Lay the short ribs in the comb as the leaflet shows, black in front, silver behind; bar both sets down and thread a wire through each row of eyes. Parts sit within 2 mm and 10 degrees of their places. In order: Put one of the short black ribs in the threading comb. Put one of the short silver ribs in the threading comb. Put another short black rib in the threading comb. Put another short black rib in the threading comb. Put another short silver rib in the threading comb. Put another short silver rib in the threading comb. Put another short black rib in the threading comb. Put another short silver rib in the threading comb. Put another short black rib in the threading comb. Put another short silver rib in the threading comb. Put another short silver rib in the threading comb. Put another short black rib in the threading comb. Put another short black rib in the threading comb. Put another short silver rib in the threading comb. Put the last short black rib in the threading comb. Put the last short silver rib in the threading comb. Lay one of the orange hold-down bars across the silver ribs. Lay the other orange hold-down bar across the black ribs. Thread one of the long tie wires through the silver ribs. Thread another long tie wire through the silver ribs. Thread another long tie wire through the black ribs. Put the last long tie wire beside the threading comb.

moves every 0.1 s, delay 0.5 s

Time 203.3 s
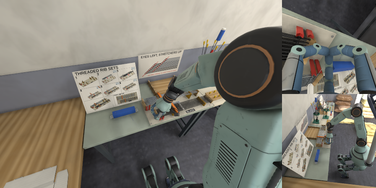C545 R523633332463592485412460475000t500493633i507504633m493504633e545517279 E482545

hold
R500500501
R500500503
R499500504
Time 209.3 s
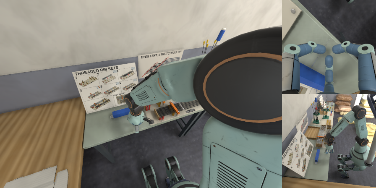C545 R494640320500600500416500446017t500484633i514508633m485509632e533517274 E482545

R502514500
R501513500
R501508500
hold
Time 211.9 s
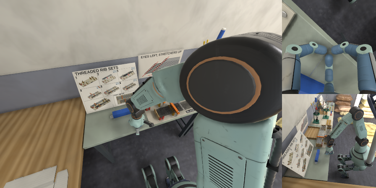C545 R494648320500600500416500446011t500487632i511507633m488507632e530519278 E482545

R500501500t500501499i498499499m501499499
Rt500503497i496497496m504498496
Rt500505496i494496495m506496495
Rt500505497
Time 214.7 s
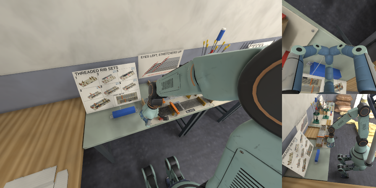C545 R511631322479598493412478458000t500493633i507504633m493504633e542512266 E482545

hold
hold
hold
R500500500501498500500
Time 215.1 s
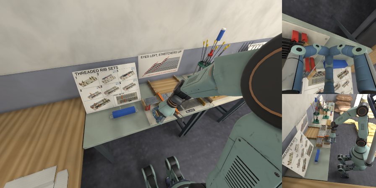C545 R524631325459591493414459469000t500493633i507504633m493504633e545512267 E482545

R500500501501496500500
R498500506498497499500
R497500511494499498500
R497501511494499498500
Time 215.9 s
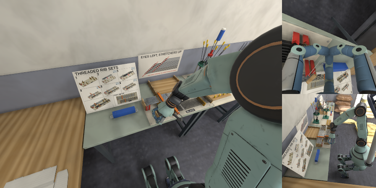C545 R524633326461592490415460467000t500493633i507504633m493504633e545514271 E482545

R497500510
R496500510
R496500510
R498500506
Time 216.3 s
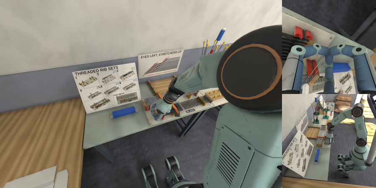C545 R523633331463592485414460468000t500493633i507504633m493504633e545516277 E482545

hold
R500500500
hold
hold
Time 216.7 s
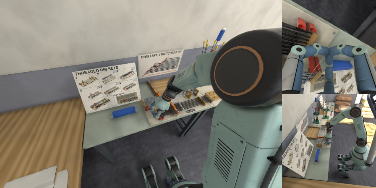C545 R521633335462591485414459469000t500493633i507504633m493504633e544518280 E482545

hold
hold
hold
hold
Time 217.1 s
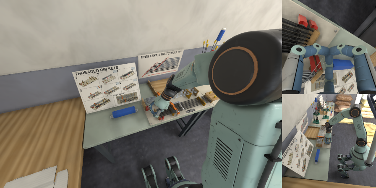C545 R521633336462591485414459469000t500493633i507504633m493504633e544518281 E482545

hold
hold
hold
hold
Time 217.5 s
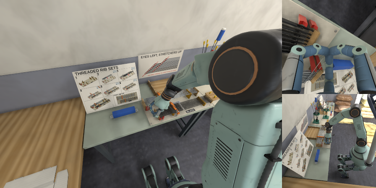C545 R521633336462591485414459469000t500493633i507504633m493504633e544518281 E482545

hold
hold
hold
R499500502
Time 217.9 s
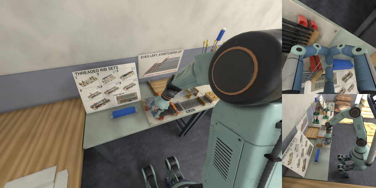C545 R521633336462591485414459469000t500493633i507504633m493504633e544518281 E482545

R499500505
R498500506
R498500505
R498500505
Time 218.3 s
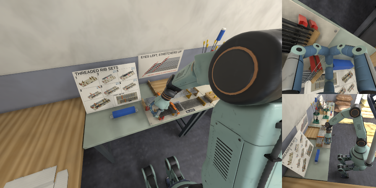C545 R521633336462591485414459469000t500493633i507504633m493504633e544518281 E482545

R498500506
R498500505
R498500505
R498500505
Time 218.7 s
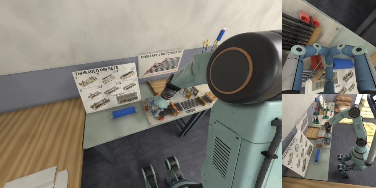C545 R520633338462591485414459469000t500493633i507504633m493504633e544519282 E482545

R499500506
R499500506
R498500506
R498500505
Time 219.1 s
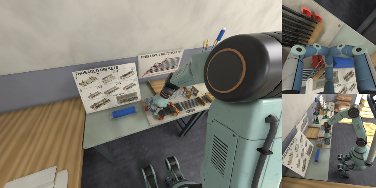C545 R520633340462591485414459469000t500493633i507504633m493504633e544520284 E482545

R498500505
R498500505
R499500504
hold
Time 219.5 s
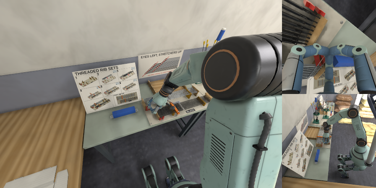C545 R519633343462591485414459469000t500493633i507504633m493504633e544521285 E482545

R500500501
hold
hold
Rt500503497i495497496m505497496
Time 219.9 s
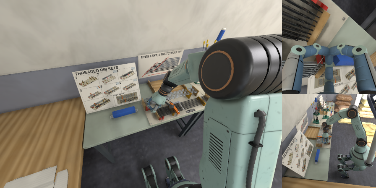C545 R518633345462591485414459469000t500493633i507504633m493504633e544522287 E482545

Rt500500499i499499498m501499498
Rt500496499i503501499m498501499
Rt500495500i504502500m496502500
Rt500496500
hold
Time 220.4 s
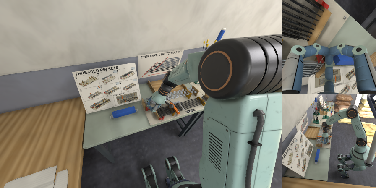C545 R518633345462591485414459469000t500493633i507504633m493504633e543522287 E482545

R501500495i501501500
R502500486
R500500482501502500500
R494502485501504500500
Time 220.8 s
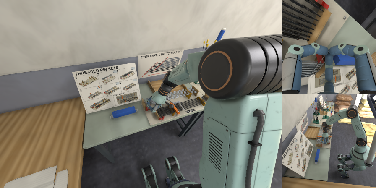C545 R518633345462591485414459469006t500489633i509505633m491505632e543522287 E482545

R490502494
R492502505500501500500
R495501512
R496501514
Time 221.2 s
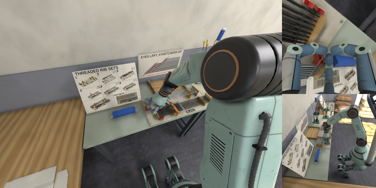C545 R518633341462591485414459469009t500488633i511506633m489506633e544521285 E482545

R496500512
R497500508
hold
R500500501
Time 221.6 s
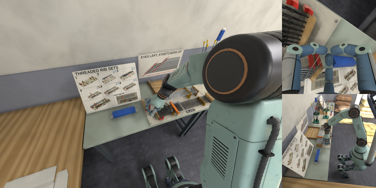C545 R515634341462592487413460472009t500488633i511506633m489506633e543520283 E482545

R500500501
hold
hold
hold
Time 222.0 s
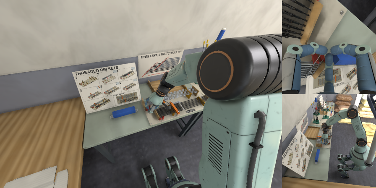C545 R514634345462592487413460472009t500488633i511506633m489506633e542522286 E482545

hold
R503488490t500495500i504502500m496502500
R505475481499501500500
R501469481495504502500t500496500
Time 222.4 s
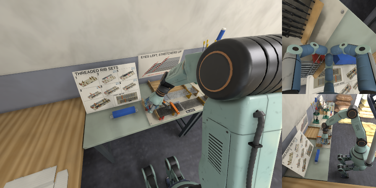C545 R514634345462591487413460472009t500488633i511506633m489506633e542522287 E482545

R494472488489508505500t500499500
R487478496483512508500
R484485499479515510500
R482488500478516511500
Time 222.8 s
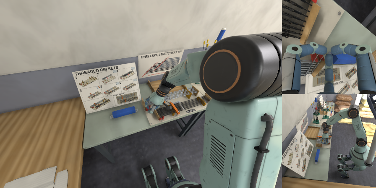C545 R515631342462591487413460472012t500485633i512507633m488507633e543520284 E482545

R482489500478516511500
R481489500477517511500
R481490500478516510500
R481489500478516511500
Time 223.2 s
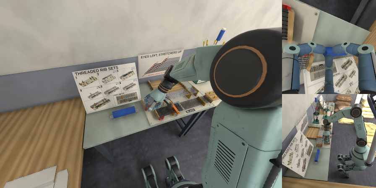C545 R511619338452585477414449493018t500483633i514508633m485508633e544517279 E482545

R481489500478517511500
R482492501478517511500
R481495502478517511500
R477498504478517511500
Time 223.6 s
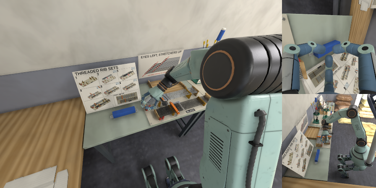C545 R502614337433566467426441532018t500483633i515508633m485508633e544522287 E482545

R474501507479516510500
R473505509478516510500
R473508510478517511500
R472510511478518511500
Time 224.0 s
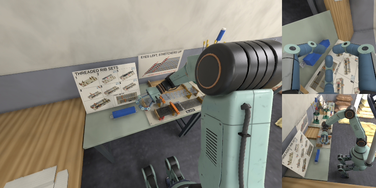C545 R493609338416543468447447567018t500483633i515508633m485508633e545525292 E482545

R472510511479517510500
R473511508481515509500
R476511503484513507500
R486507500491508504500
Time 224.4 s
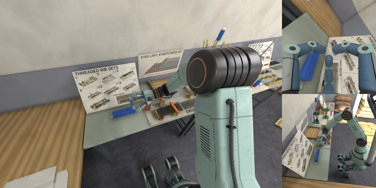C545 R482609341404520479473467591018t500483633i515508633m485508633e543529298 E482545

R495502500
hold
R500501500500500500500
hold
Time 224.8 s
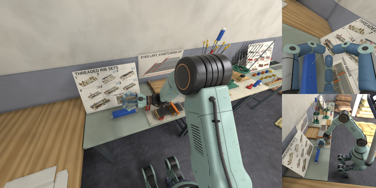C545 R470613346400503499499495600018t500483633i515508633m485508633e538536304 E482545

R496503500
R493506500
R492508500
R493508500
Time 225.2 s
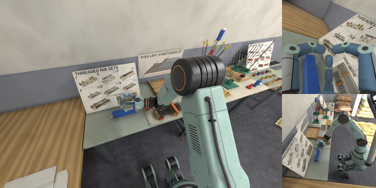C545 R468614346400500504504500600018t500483633i515508633m485508633e536537305 E482545

R495505500
hold
hold
hold
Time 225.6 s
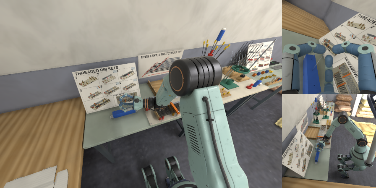C545 R466616346400500504504500600018t500483633i515508633m485508633e535538305 E482545

Rt500505500i495497500m505497500
hold
Rt500505500
Rt500505500i495497499m505497499
Rt500504500i495497500m505497500
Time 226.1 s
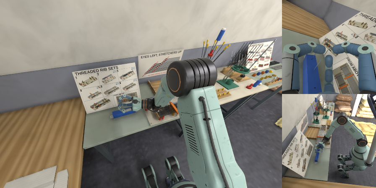C545 R464618346400500504504500600018t500483633i515508633m485508633e534540307 E482545

Rt500505500m505497500
Rt500505500i496498500m505498500
Rt500502499i497499498m503499498
Rt500503497i495497496m505497496
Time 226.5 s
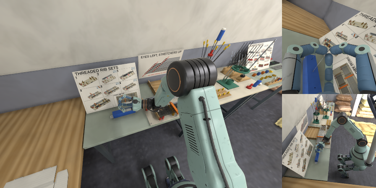C545 R464618346400500504504500600007t500488633i510506633m490506633e534540307 E482545

hold
R501499500t500504498i494497496m506497496
R502498499
R503494499
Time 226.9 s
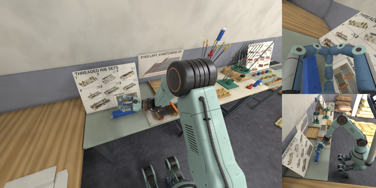C545 R464618346400500504504500600000t500493634i507504634m494504634e534540307 E482545

R502489500
R500486500
R500485500
R500484500
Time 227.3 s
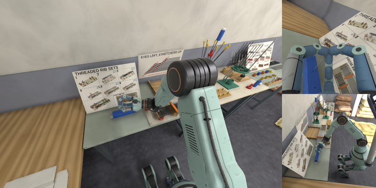C545 R464617346400500504504500600000t500493633i507503633m494503633e534540306 E482545

R500482500
R500485500
hold
hold
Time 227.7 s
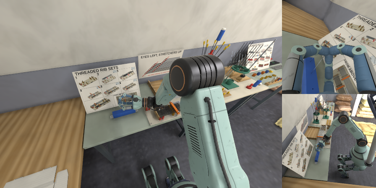C545 R465613346400500504504500600000t500493633i507504634m494503634e535537304 E482545

hold
R516499486509493497500
R532498471518487492500
R538498465521485490500
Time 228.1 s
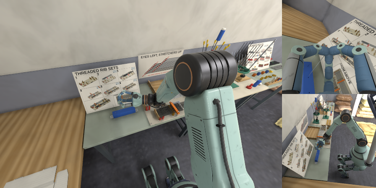C545 R465606346400501504504500600000t500493633i507504634m494503634e536532300 E482545

R538499464521484490500
R537499465521484490500
R537498465522484490500
R537498464522484489500
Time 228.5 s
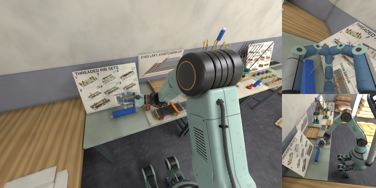C545 R470606342400504497497491600000t500493633i507504634m494503634e537531299 E482545

R538500465521484489500
R539505470521483489500
R539512477522483489500
R539519484522483489500
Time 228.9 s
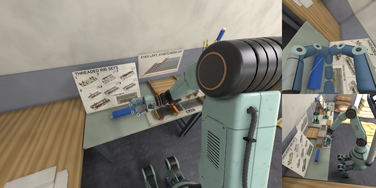C545 R486606326404522480473463589000t500493633i507504634m494503634e544523289 E482545

R539525489522483489500
R539528492521483489500
R540528493522484489500
R540528493523484489500
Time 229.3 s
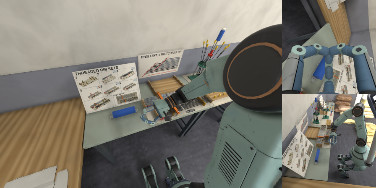C545 R502608312415544471448444565000t500493633i507504634m494503634e546516276 E482545

R540528492522484488500
R539529492522484488500
R536529492522484489500
R524528494521485489500
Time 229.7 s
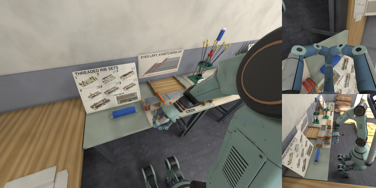C545 R520619307431566470428438530000t500493633i507504634m494503634e547514271 E482545

R511525497518487490500
R503515498511491493500
hold
R501501500
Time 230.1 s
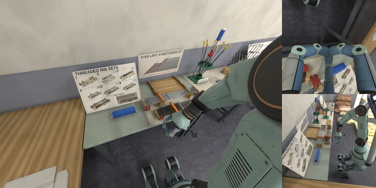C545 R537632305448583481416446493000t500493633i507504634m494503634e547512267 E482545

hold
hold
R499500502502498500500
R499500504502495500500
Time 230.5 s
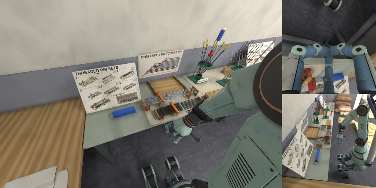C545 R542640303459591492414459469000t500493633i507504634m494503634e547512265 E482545

R498500507498496499500
R497500511495499498500
R496500511494500498500
R497500509495500499500
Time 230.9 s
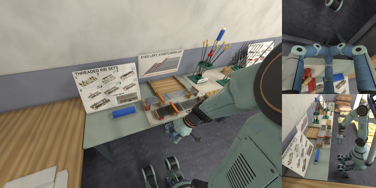C545 R542641304460591493414460468000t500493633i507504634m494503634e547512265 E482545

R497500509
R496500510
R496500510
R497500510
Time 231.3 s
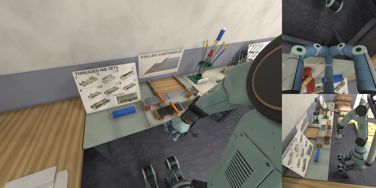C545 R541641307462592488415460466000t500493633i507504634m494503634e547512267 E482545

R497501510
R497501509
R498500506
hold
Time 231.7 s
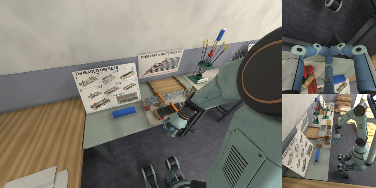C545 R539640311462591485415459468000t500493633i507504634m494503634e547514271 E482545

hold
hold
R500500501
R499500503
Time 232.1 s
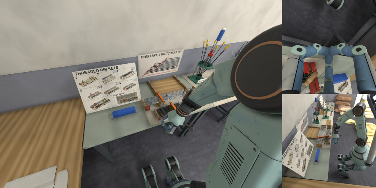C545 R538641315462591485415459467000t500493633i507504634m494503634e548515274 E482545

R498500505
R498500506
R498500505
R498501505
R498500506
R498500506
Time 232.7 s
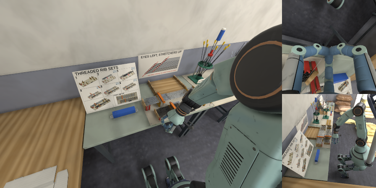C545 R538640316462591485415459468000t500493633i507504634m494503634e548515274 E482545

R498500505
R498500505
R498500506
R498501506
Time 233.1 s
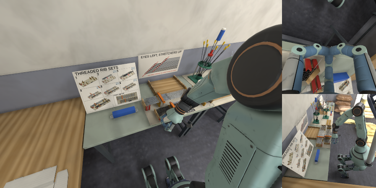C545 R537641318462591485415459467000t500493633i507504634m494503634e548516276 E482545

R499501505
R499500505
R498500506
R498500506
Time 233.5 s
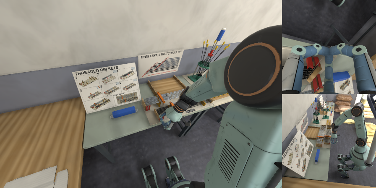C545 R536640321462591485415459467000t500493633i507504634m494503634e548516277 E482545

hold
hold
hold
Rm505497496
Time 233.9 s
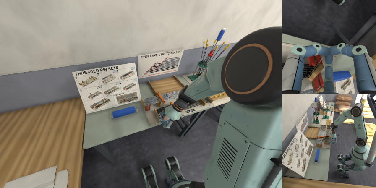C545 R536641323462591485415459468000t500493633i507504634m494503634e548517279 E482545

Rt500501498i496498497m503499497
Rt500497499i501500498m499501498
Rt500495500i504502499m496503499
Rt500494500m495503499
Rm496502500
Rt500498500
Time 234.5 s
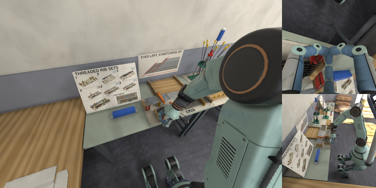C545 R535640325462591485415459467000t500493633i507504634m494503634e548517279 E482545

hold
R500500499
R502500491
R503500482500501500500t500501500
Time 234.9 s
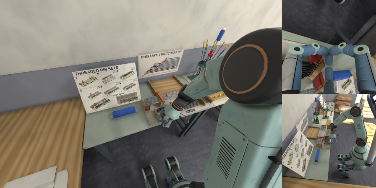C545 R535641325462591485415459468005t500489633i509505632m491505632e548517279 E482545

R497501482501503500500
R491502488501505500500
R491502499
R494502508
